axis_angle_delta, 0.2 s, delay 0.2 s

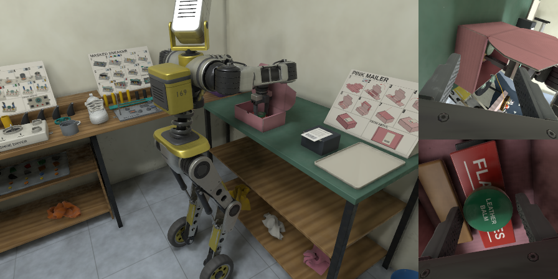R 471 11 42, 1 0 -100, 100 -8 1, 63. L 558 252 152, -7 -87 -50, -2 -50 87, 64. Base. Camera -533 -935 642, 49 72 -48, 81 -59 -6

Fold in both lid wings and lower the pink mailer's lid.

right position: -2.3 -3.2 7.7; rotation: 0.52 0.27 -0.81 5.2
left position: -0.1 -0.7 0.1
base: 0.0 0.0 0.0
